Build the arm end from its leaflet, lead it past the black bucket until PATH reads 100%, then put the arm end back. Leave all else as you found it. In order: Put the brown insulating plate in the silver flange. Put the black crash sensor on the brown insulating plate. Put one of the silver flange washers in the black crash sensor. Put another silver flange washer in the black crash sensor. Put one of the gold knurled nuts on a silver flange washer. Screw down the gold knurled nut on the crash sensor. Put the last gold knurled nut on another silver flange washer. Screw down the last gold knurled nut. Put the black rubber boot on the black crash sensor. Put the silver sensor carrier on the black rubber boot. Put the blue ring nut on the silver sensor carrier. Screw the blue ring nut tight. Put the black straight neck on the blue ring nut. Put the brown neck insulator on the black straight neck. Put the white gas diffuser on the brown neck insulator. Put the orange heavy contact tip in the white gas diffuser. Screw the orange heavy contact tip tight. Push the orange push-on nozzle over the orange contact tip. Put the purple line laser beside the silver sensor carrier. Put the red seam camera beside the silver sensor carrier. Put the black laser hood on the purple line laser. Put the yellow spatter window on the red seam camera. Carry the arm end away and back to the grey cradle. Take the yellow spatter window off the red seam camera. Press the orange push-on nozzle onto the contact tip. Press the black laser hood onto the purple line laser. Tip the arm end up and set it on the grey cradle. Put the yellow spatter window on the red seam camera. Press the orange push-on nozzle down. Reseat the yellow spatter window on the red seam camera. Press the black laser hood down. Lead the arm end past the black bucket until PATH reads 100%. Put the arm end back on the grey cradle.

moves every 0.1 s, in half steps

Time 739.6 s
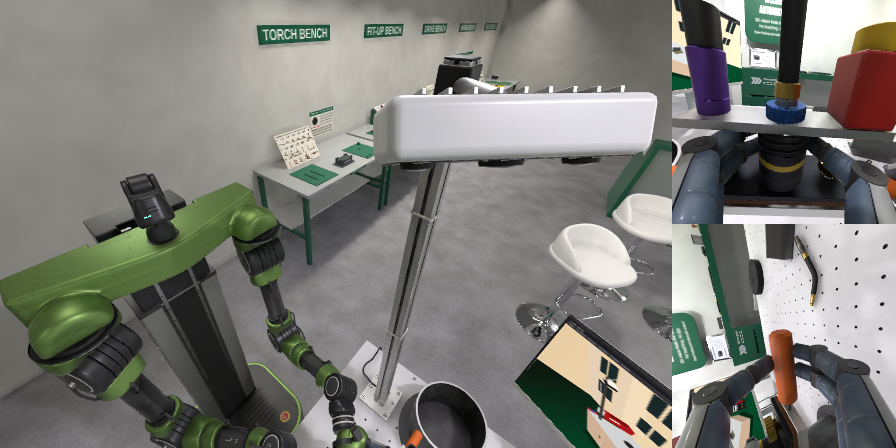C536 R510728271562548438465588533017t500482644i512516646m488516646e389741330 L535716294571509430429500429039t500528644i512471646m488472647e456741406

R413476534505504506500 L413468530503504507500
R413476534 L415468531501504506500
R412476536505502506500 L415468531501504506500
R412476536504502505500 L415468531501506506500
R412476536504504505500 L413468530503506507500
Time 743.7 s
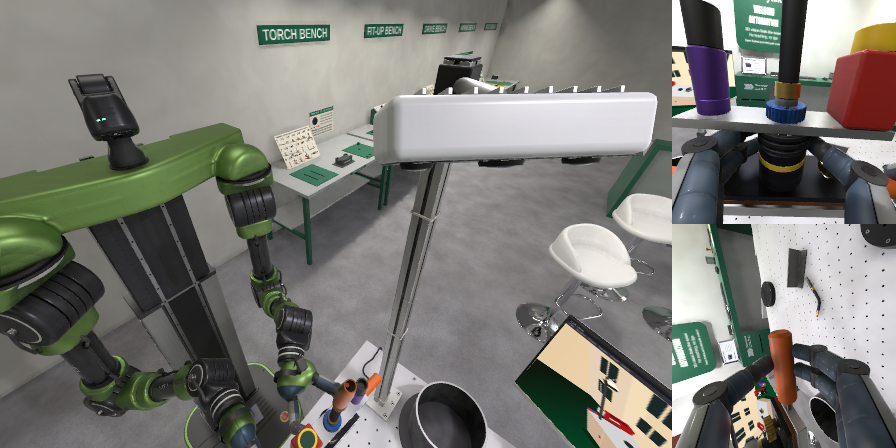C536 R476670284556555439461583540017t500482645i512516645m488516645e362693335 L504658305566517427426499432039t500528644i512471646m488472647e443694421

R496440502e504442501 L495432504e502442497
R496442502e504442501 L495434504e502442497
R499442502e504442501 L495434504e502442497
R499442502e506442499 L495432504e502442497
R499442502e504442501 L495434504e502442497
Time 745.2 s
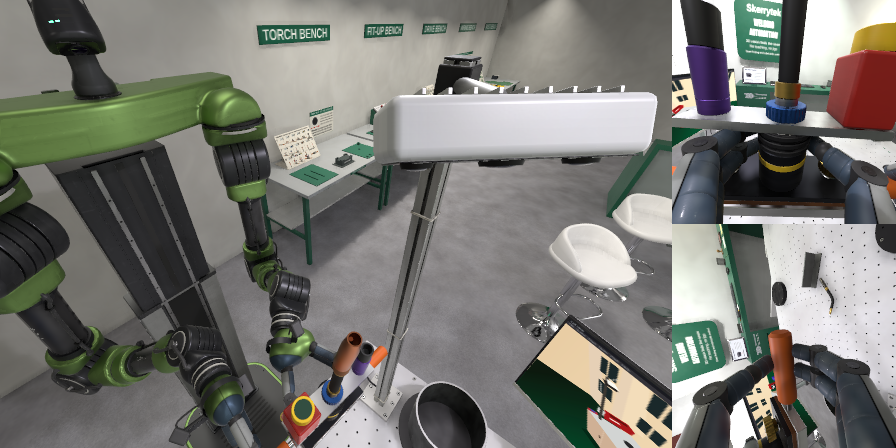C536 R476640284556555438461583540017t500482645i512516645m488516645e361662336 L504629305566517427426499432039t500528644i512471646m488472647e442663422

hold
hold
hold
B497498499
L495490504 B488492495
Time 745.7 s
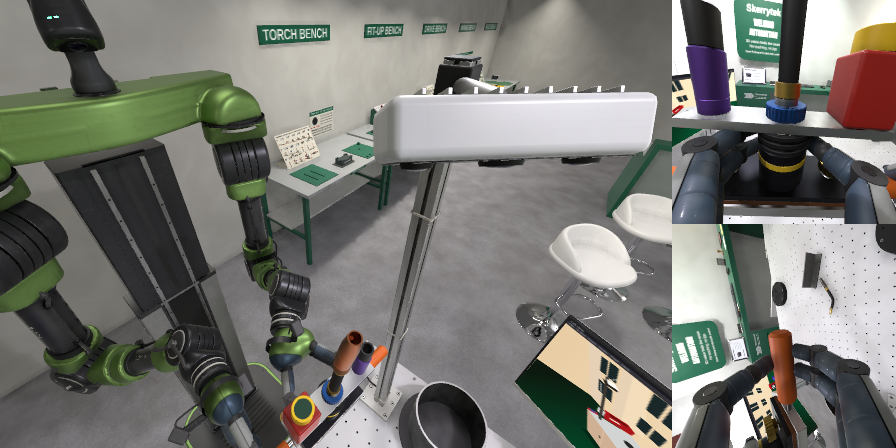C536 R476640284556556438461583540017t500482645i512516645m488516645e360661336 L503628305566517427426499433039t500528644i512471646m488472647e442662422

B476483490
R486496503 B463475485
B454469481
B449466479
B449466479
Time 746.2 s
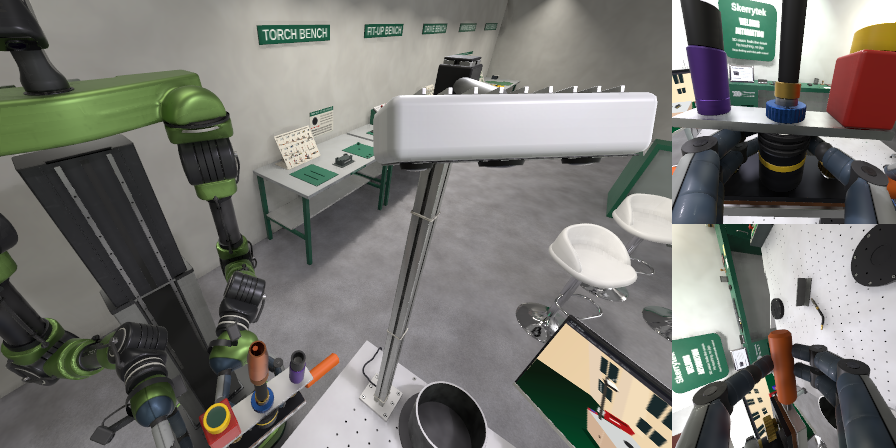C536 R442639282552555435464583542017t500482645i512515645m488516645e334661340 L471628301562517423422499437039t500528644i512471646m488472647e421662422

B454469481
B462475484
B474483489
B487491494
B498493493
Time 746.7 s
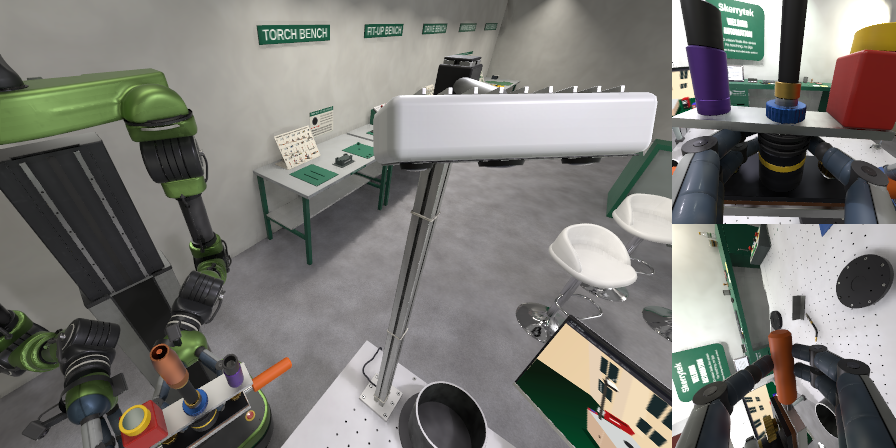C536 R420639282550555433466583543017t500482645i512515645m488516645e313661345 L450627300559517421420499440039t500528644i512471646m488472647e402662422

B503485484
B504471470
B504457457
B503448446
B503442440
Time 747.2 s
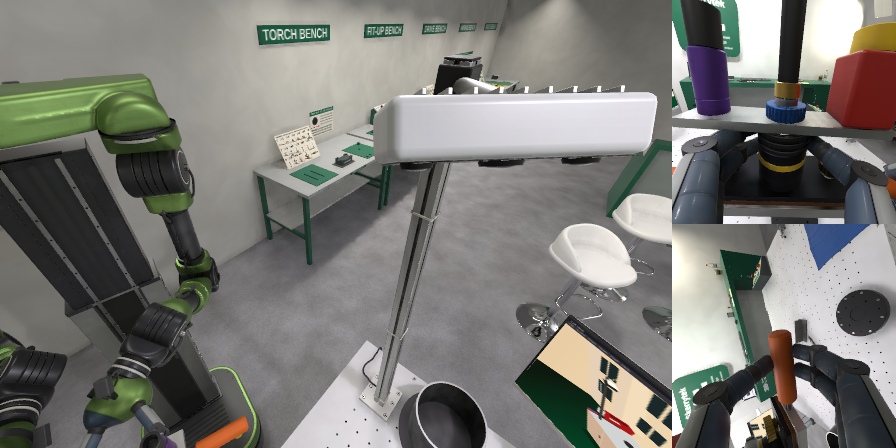C536 R394640259539556427471583548017t500482645i512515645m488516645e296661338 L426628272547517413412499452039t500528644i512471646m488472647e395662404

B503440438
B504441440
B504448445
B504457454
B503469466
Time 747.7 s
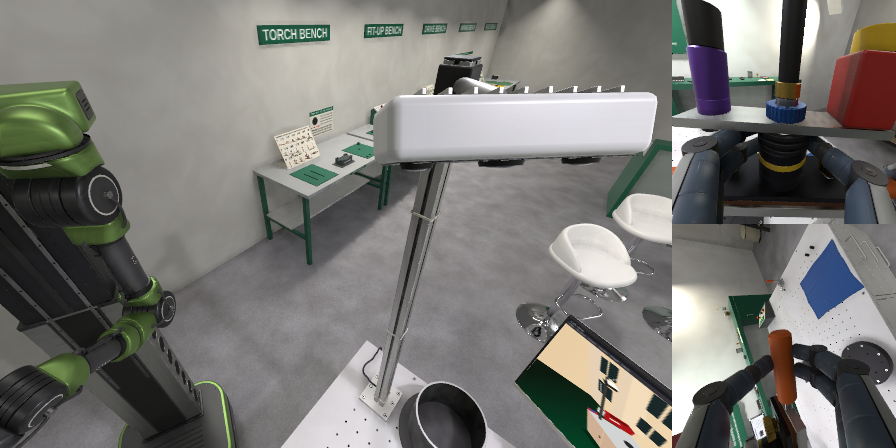C536 R347640234525555421482583552017t500482645i512515645m488516645e267661329 L381628240530517406405499470039t500528644i512471646m488472647e377662375

B502481481
hold
hold
R507498507
hold
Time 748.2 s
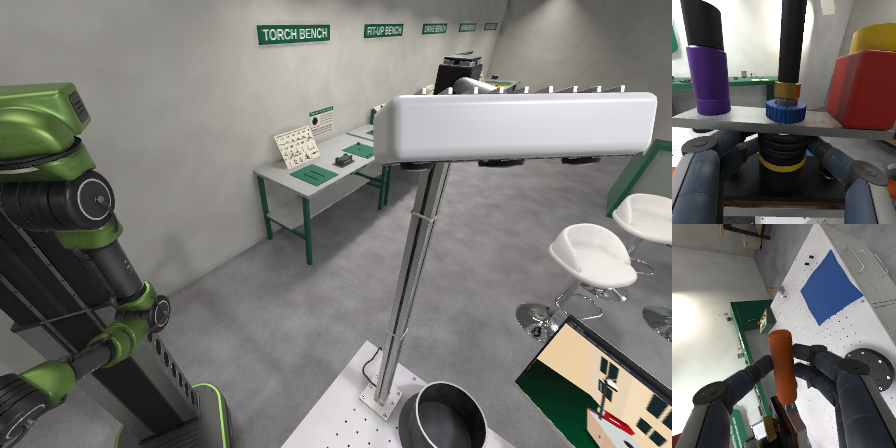C536 R344640233523555420482583552017t500482645i512515645m488516645e262661328 L378628239528517405404499472039t500528644i512471646m488472647e373662371

hold
hold
hold
hold
hold
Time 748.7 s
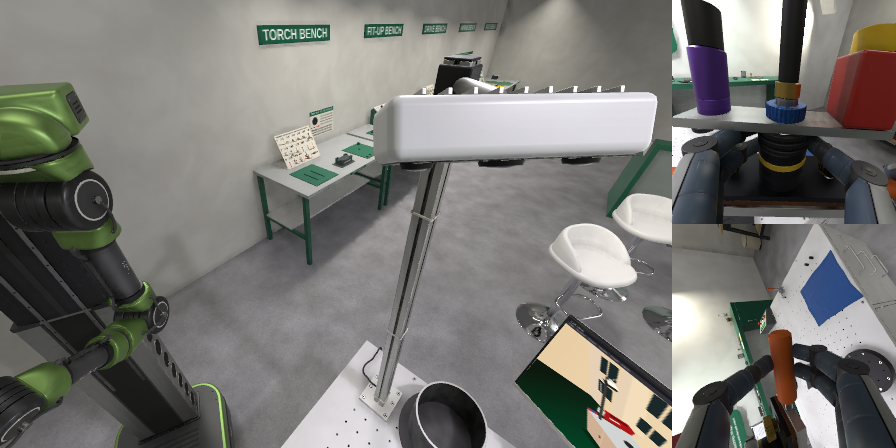C536 R342640231523555420483583553017t500482645i512515645m488516645e262661328 L376628238528517405404499472039t500528644i512471646m488472647e373662370

hold
hold
hold
hold
hold
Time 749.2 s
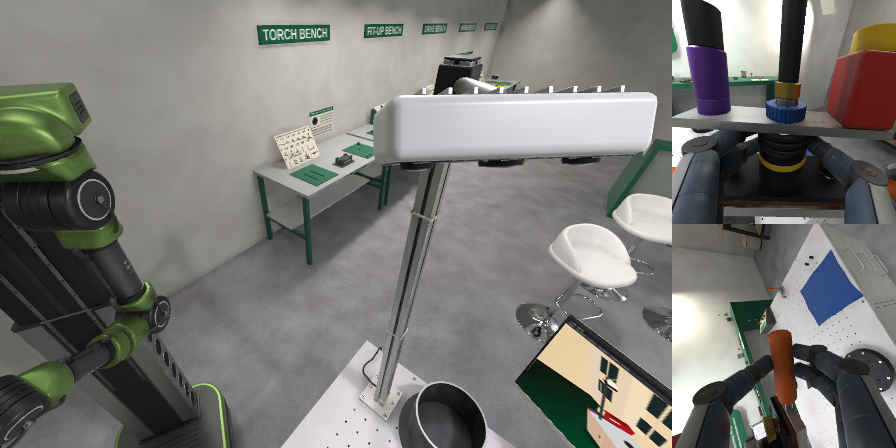C536 R343640232523555420482583553017t500482645i512515645m488516645e262661328 L377628238528517405404499472039t500528644i512471646m488472647e373662371

R498498503 L497492505500500500500
hold
hold
hold
hold
R498498503
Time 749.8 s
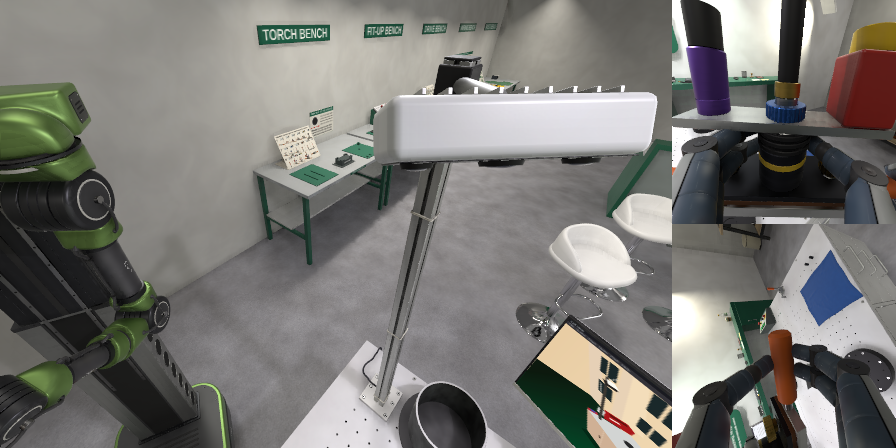C536 R343640232523555420482583553017t500482645i512515645m488516645e262661328 L377628238528517406404500471039t500528644i512471646m488472647e373662370

hold
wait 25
R498520506498500499500 L497512508497500501500
R500540507497500498500 L499534509496500499500
R499564509496500499500 L498558510
R500576510494500498500 L499570512494502498500
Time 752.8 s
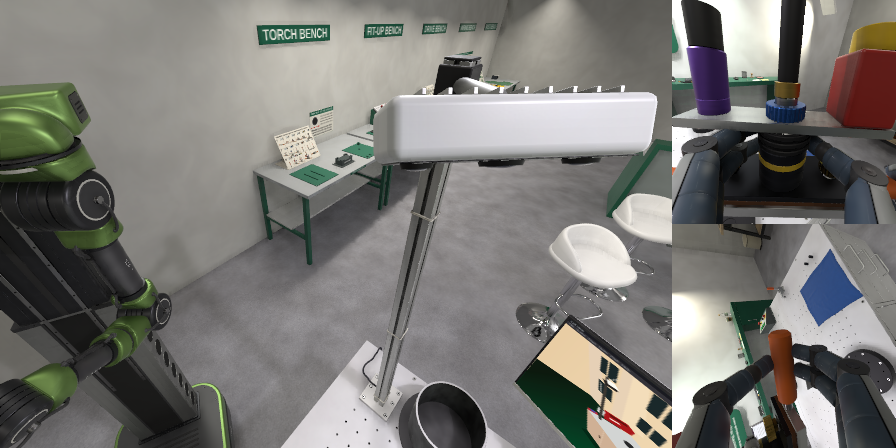C536 R343644232524554419483584552017t500482645i512515645m488516645e259661330 L377633238528516405404500471039t500528644i512471646m488472647e373662374

R500582510494500498500 L498576513494502498500
R500586510494502498500 L500578514493502500500
R500586510494502498500 L499578512493500500500
R502586508 L501580513
R502586508495500497500 L499580512494500498500
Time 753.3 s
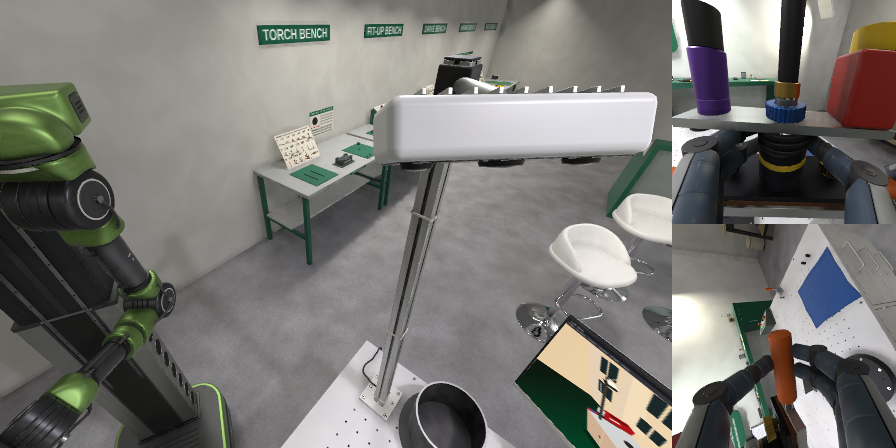C536 R343660233524551417484586548017t500482645i512515645m488516645e254660332 L377649240528512405404499472039t500528644i512471646m488472647e372661382

R502586508495500497500 L500580514494502498500
R500586510494500498500 L498580513494502498500
R500586510494500498500 L500578514494502498500
R500580510 L499572512
R502568508497500498500 L500562510496500499500
